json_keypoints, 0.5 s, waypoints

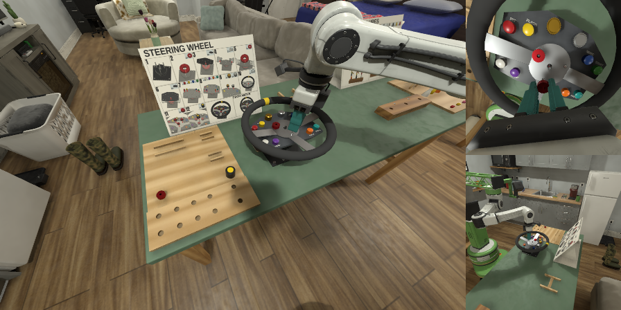R 774 -146 133, -1 0 -100, 56 -83 -1, 23. Base. Camera 512 166 437, 58 -24 -78, -39 -92 0
{"arm": {"points": [774.6, -146.8, 252.8, 762.0, -128.5, 133.0, 786.0, -164.0, 132.7]}, "base": [0.0, 0.0, 0.000]}

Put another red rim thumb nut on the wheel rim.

{"arm": {"points": [773.1, -146.5, 246.7, 764.3, -132.7, 126.7, 782.6, -159.9, 126.7]}, "base": [0.1, 0.0, 0.000]}
